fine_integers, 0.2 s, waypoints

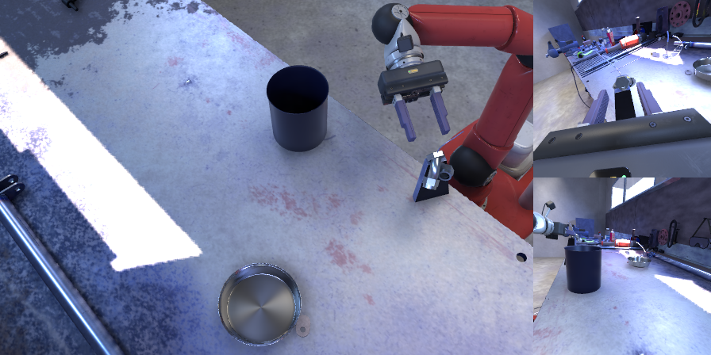R 342 -22 1055, 52 83 -21, 85 -53 0, 50. Camera 851 208 1823, -28 -41 -87, -73 68 -9
34224,-2246,105548,-17993,-9990,-14564,5020

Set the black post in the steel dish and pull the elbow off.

36252,990,104364,-18007,-9990,-14571,5020
